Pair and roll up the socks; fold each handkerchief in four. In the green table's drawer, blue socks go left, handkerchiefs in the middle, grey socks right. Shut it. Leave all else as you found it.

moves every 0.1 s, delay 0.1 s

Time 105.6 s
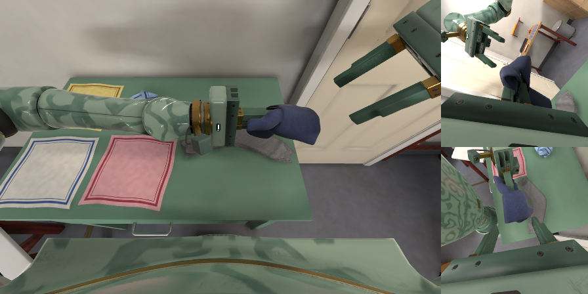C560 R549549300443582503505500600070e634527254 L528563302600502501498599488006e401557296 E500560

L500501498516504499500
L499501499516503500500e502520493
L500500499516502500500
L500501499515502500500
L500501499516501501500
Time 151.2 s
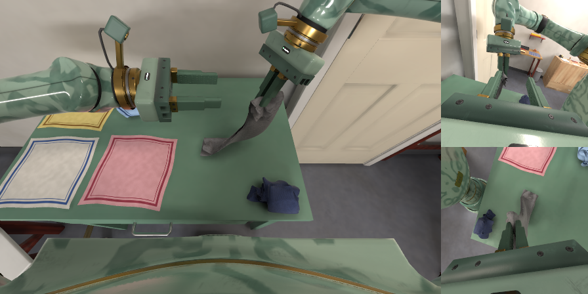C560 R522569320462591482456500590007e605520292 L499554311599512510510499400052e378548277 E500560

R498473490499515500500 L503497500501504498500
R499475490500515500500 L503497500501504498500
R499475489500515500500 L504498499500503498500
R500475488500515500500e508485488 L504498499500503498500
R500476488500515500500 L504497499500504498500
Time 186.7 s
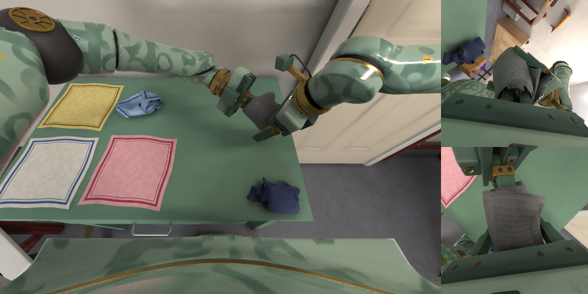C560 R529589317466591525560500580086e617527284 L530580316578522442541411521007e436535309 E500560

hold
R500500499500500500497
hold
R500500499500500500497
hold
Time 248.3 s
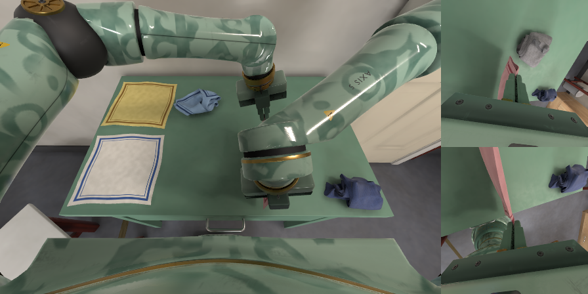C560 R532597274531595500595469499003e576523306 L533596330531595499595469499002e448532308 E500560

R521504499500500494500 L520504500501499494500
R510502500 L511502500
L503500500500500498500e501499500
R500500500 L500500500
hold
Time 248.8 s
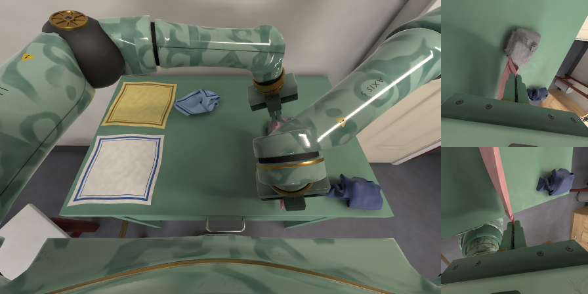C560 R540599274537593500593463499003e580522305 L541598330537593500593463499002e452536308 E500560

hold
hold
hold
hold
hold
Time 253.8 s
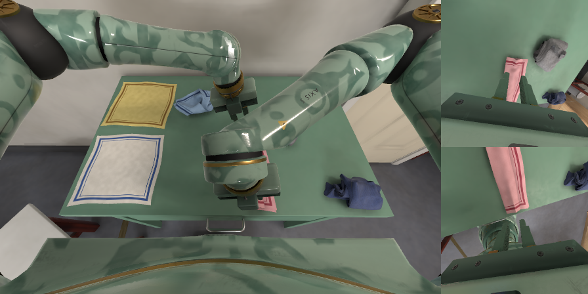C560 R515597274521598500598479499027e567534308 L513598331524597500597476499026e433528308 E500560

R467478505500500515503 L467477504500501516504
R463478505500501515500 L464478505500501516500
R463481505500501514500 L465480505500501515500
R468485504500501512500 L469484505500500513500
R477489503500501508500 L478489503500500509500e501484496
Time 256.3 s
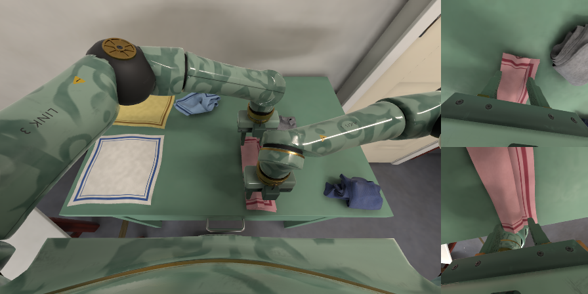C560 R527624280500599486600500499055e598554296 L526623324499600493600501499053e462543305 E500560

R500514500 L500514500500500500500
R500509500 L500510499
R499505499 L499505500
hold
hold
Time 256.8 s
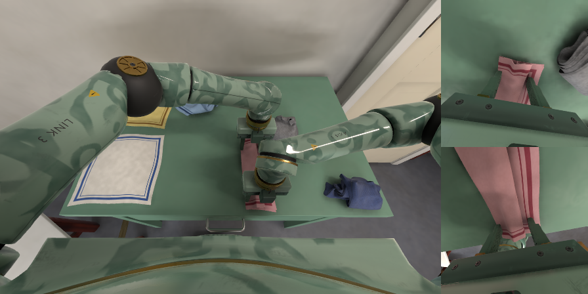C560 R527631280500599487600500499055e597558295 L526630324499600493600500499053e464548304 E500560

L500501499
hold
R500501500
hold
R500502500500500500507 L499501500500500500507
R498502500 L498501500
R497502500500500500510 L496501499500500500512
R496502500 L495501499
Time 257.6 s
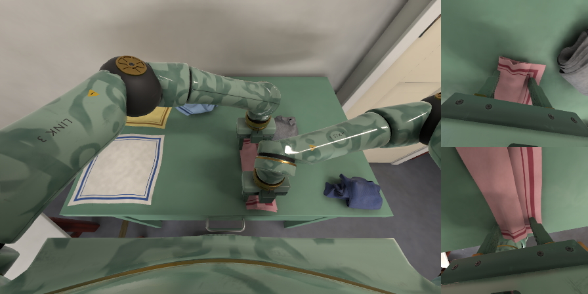C560 R527631280500599487600499499062e597558296 L526630325500600493600500499060e463548304 E500560

R496501500500500501507 L495501500499500500507
R495501500 L495501500
R495501500500500501506 L495501500500500501507
R495501499 L495500500
R495501499500500501507 L495500500500500501507
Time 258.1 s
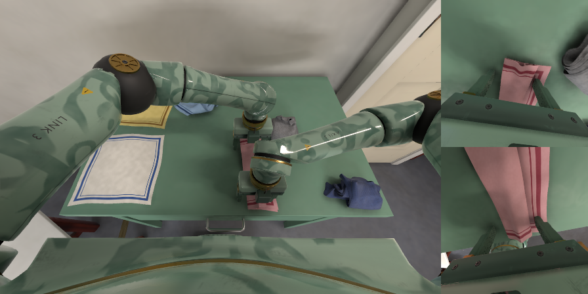C560 R525631280501599487600499499083e594559297 L523630324500600493600500499081e461547305 E500560

R495501500 L495501500
R495501500499500501507 L495501499500500501507
R495501500 L495500499
R496501500 L496500500
L497501500
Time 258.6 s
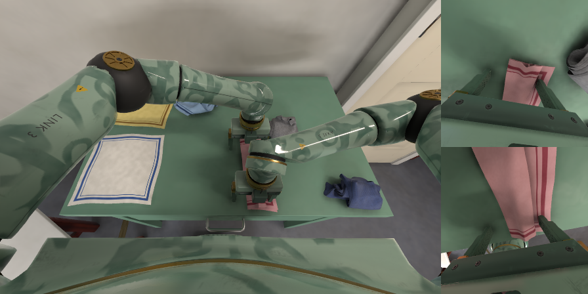C560 R523631280501599486600499499097e592559298 L521630324500600493600500499095e458547306 E500560

hold
hold
R499496499500500501497 L499495500500500500497
R498490499500500501492 L499489500500500500493
R498482500 L499482500
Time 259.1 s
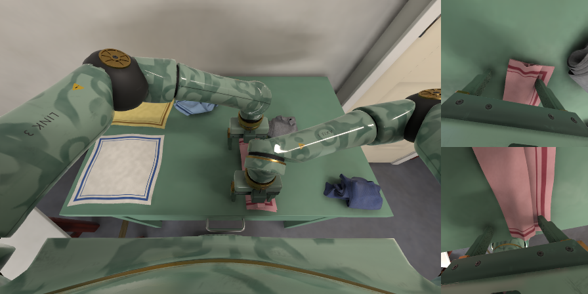C560 R522629280500599486600499499089e592558298 L520628324500600493600500499089e457545306 E500560

R499478500500500501495 L499478500500500501495
R498478500 L499478501e499483502
R497482500500500500493 L498482501500500500493e498485502
R495484499 L495484502
R492486499499500500493 L492486503501500500493
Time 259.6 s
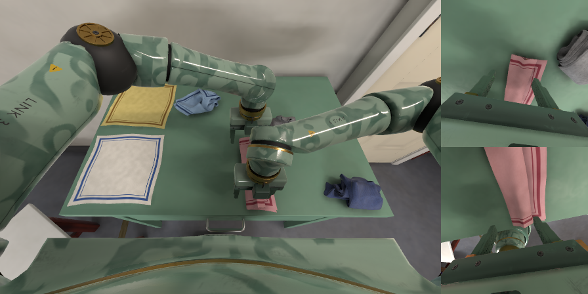C560 R521619280500599486600500499077e592554299 L520618325500600493600500499077e456539307 E500560

R488487499498500500500 L489487502
R484488499498500500493 L485488503501500500493
R479488498498500500500 L480488504
R476489498498500499493 L476488505501500500493
R472489499498500500500 L471489505
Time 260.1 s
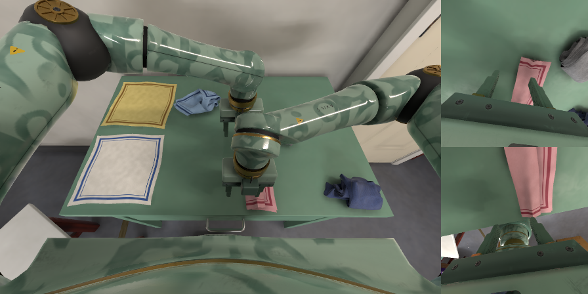C560 R511612279500599483600500499056e582551304 L510611327500600495600500499056e445532308 E500560

R468490498498500500493 L467490505501500501493
R464491498498500500500 L464491505501500501500e469488499
R461492498498500500492 L461492506501500500493e466488497
R458493498 L458493507501500500500
R456494497499500501493 L454494508501500500493
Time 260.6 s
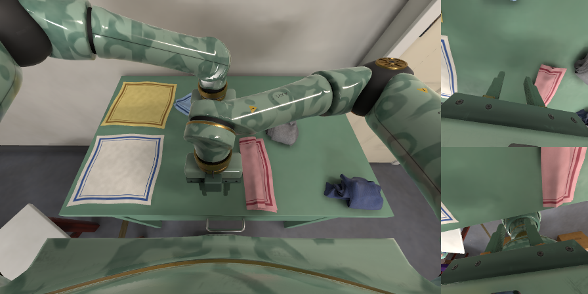C560 R491607278501598479600499499041e561551307 L490606330500600498600500499042e427526307 E500560

R452496497499500501500 L452496508501500500500
R451497498498500501497 L451497508501500501496
R459498498 L458498506501500501500
R470499498 L470499504
R484500499500500501500 L485499502
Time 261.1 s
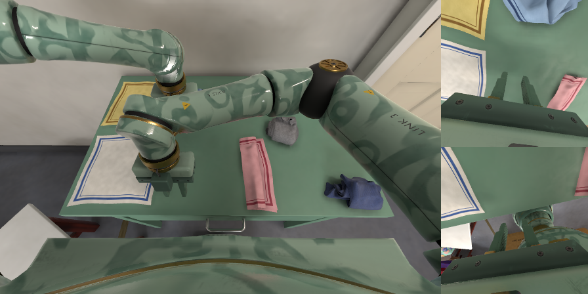C560 R469605277500597476600500499031e540550304 L468605334500600499600500499031e408526302 E500560

L495499501
hold
hold
B500501500
B500506500
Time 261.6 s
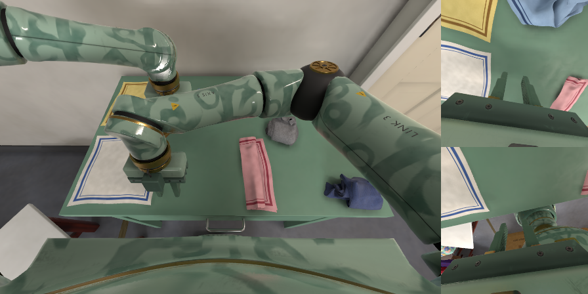C560 R467605277499597476600500499031e539551304 L466605334500600499600500499031e407526301 E500560

B500515500
B500525500
B500535500
B500543500
B500548500
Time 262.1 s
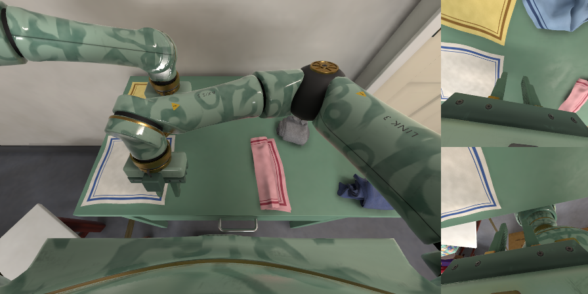C560 R467605277499597476600501499031e539551304 L466605334499600499600501499031e407526301 E500560

B500551499
R500499499 B501552499
B501552500
B500547500
B500541500
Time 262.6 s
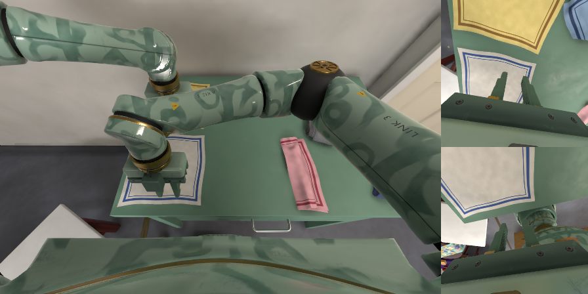C560 R468605277499597476600500499031e542551304 L466605334500600499600500499031e410526301 E500560

B500532500
B500524500
B500512500
hold
hold
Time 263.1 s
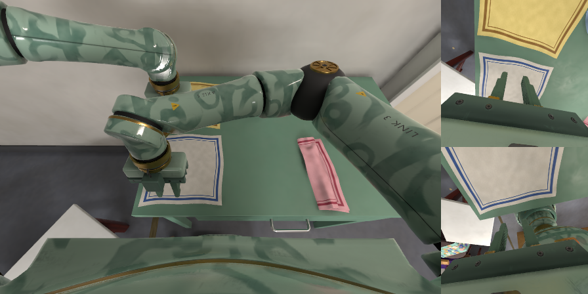C560 R468605277500597476600500499031e539551304 L466605334500600499600500499031e407526301 E500560

hold
hold
hold
hold
hold
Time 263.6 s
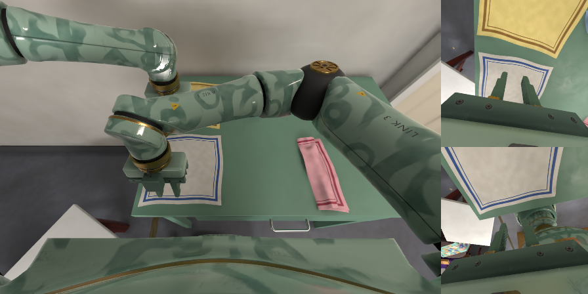C560 R467605277499597476600500499031e539551304 L466605334500600499600500499031e407526301 E500560

hold
R500502499 L500501500
R501511499 L501511500
R502522499500499500500 L502523501500499500500
R503534500 L503535502
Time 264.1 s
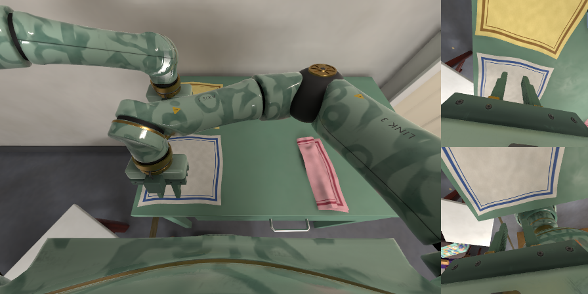C560 R468610277500597476600500500031e539553304 L466610335499600499600501500031e408530302 E500560

R503540500500498500500 L503540502501498500500
R503536499500498500500 L502536501
R502529499500498500500 L502529500501499499500
R501521499 L501522500501499499500
R500516499 L500517500
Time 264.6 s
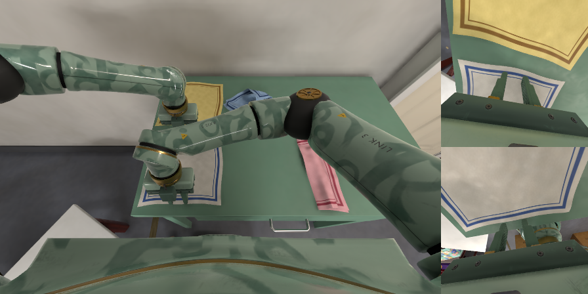C560 R469628277501597476600500503031e539563301 L468628336500600500600500502031e411541303 E500560

R500509499 L500510499
R500505499 L500505499
hold
hold
R500502500500500500493 L500502499499500500494
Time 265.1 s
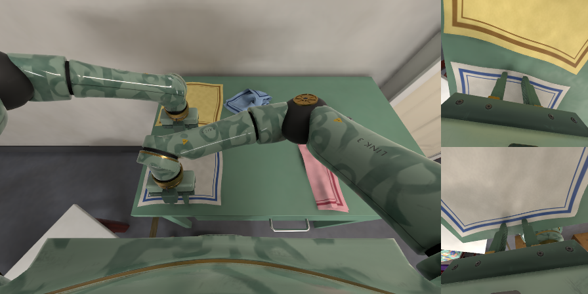C560 R469630277501597476600500503031e539564300 L467630336500600501600500502031e411543303 E500560

hold
hold
hold
R500502500500500500497 L500502499500500500496
hold
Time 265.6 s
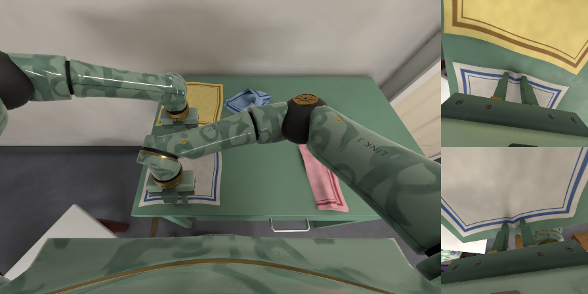C560 R469630277501597476600500502022e539564300 L467630336499600500600501503021e412543304 E500560

hold
hold
R501502500500500500494 L500502499500500499495
hold
hold
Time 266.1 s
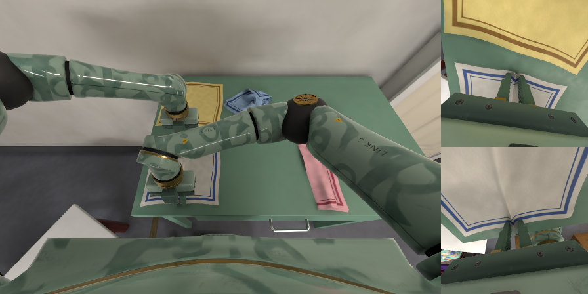C560 R469630277501597476600500503016e539564300 L467630336500600501600500503016e411543303 E500560

hold
R500502500500500500496 L500502500499500500495
hold
hold
hold
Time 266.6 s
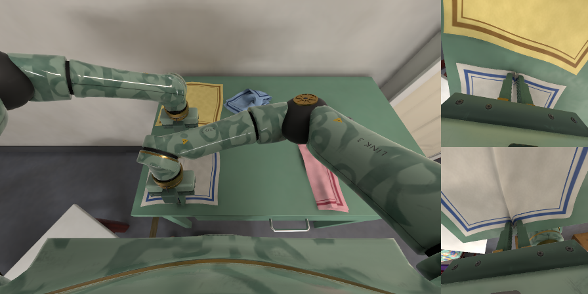C560 R469630277501597476600500502012e539564300 L467630336500600500600500503011e411543304 E500560

R500502500500500500494 L500502499500500500494
R501502500500500500494 L500502499500500500494
hold
hold
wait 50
R501494500 L500494499e500492501
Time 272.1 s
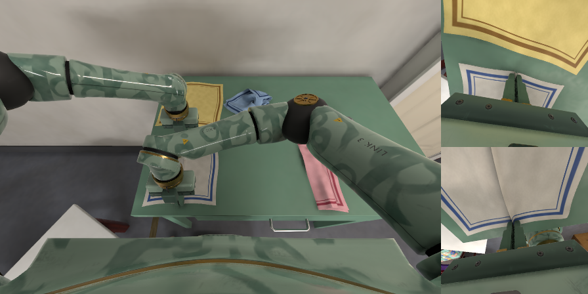C560 R469630277500597476600500503003e539564300 L468630336500600500600500503003e412543303 E500560

R501485500 L500484499
R500474500500500500495 L501472500
R501466499 L501465500
R504461499500500499500 L504461500500500499500
R509460499500501497500 L509460499500501498500
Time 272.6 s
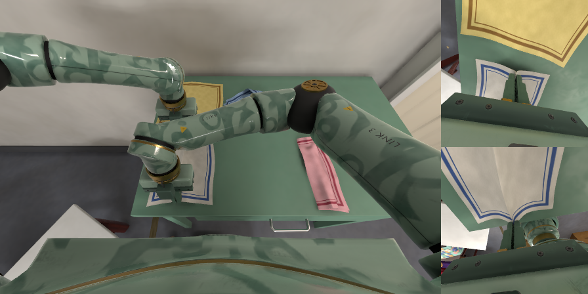C560 R470616277501597476600500502002e541555303 L468615336501600500600499503003e409533303 E500560

R514462498500501497500 L516462498500501497500
R518466497500501497500 L520466498500501497500
R522474497499501496500 L524474497499501497500
R524481497499500495500 L526481497499501497500e515489504
R528488498500500495500e518493504 L530487498500501496500e518493505
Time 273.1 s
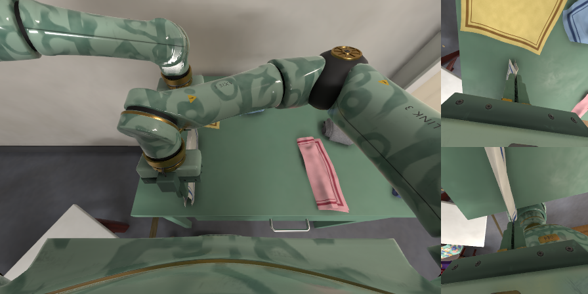C560 R480600275506597476600494501002e547545307 L479599335506600500600494501003e413525304 E500560

R533490498500501495500 L535490498500501495500e520498506
R539492497500501495500 L540492498500500495500e525500507
R541494497500501495500 L542493498500500495500
R541496497499500495500 L542495497500501495500
R541497497499500494500 L541497497500501495500
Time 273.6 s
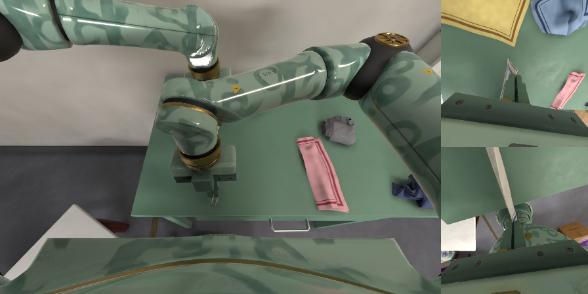C560 R500596274513596476599486499002e562542308 L500595334515599500599485499003e427525307 E500560

R540499498500500494500 L540499498500500494500
R539502497500500494500 L538501498500500494500
R539504497499500494500 L538503498501500494500e526507502
R538504497499500494500 L537504497501500494500
R531504497500500495500 L530504498501500495500
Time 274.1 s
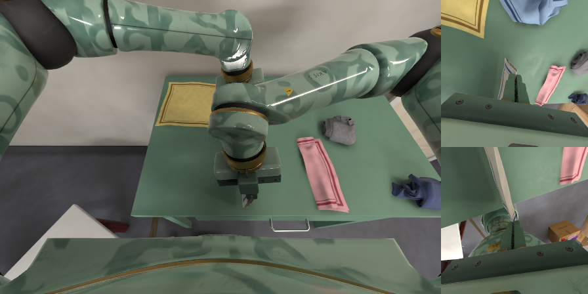C560 R521597273523594475597476499002e578539306 L521597332525597499597475499003e441529308 E500560

R521504498500500496500 L521504499500500497500
R510502499500500497500 L511502499500499498500
R503501500
R497503499 L496502500501500499500
R493506499500500499500 L492506500500500498500
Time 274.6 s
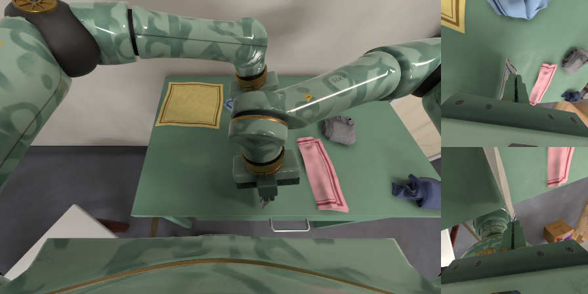C560 R527598273527593476596472499002e582539305 L527598332528596500596472499003e445532308 E500560

R488509500500500497500 L488510500500500497500
R485512500500500497500 L485512499500500497500
R483512500500500497500 L482512500500500497500
R482512499 L482511500
R482512499500500498500 L482511500500500498500e481505499
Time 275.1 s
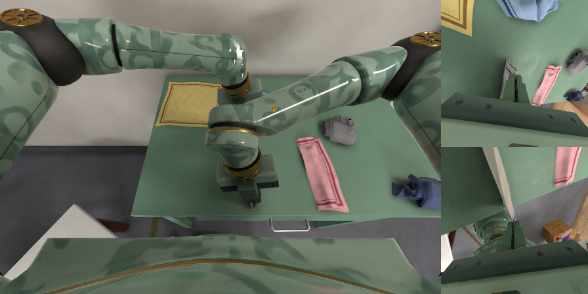C560 R518605273531592475595467499002e570543307 L519604332532595500595468500003e434537309 E500560

R482511500501500498500 L483511499500500498500
R483512500501500498500 L483512499500500498500
R483513499 L483513500500500498500
R484513499500500499500 L484513500500500498500
R484513500500500498500 L485514500500500498500
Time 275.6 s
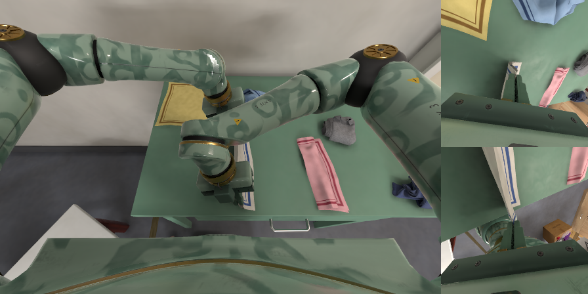C560 R509611273535591476593464499002e558547308 L510611332536593500593464499003e425541307 E500560

R484515500500500498500 L484515499
R485515500500500499500 L484514499500500498500
R485514500500500499500 L485514500
R485514499500500498500 L485514500501500498500
R484514499501500498500 L484514500
